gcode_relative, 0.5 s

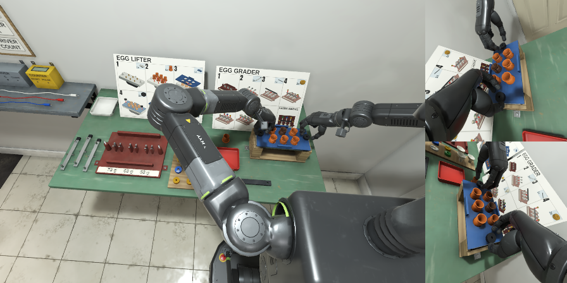R 476 -104 137, 1 0 -100, 61 79 1, 30, tips 15 25 125, 24 69 125, 6 70 125, -10 40 66, -21 39 59. L 476 96 137, 0 1 -100, -44 90 1, 30, tips 15 -24 124, 24 -69 126, 6 -69 125, -10 -40 66, -22 -39 59. Base. Camera -103 303 842, 58 0 -81, 6 -100 4

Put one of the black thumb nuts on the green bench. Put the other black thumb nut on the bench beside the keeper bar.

T1 G91 G1 X0.1 Y0.0 Z-1.0 A-0.1 B0.1 C-30.0 S29.8
T2 G91 G1 X-0.4 Y0.0 Z0.1 A0.0 B0.4 C-30.3 S29.7
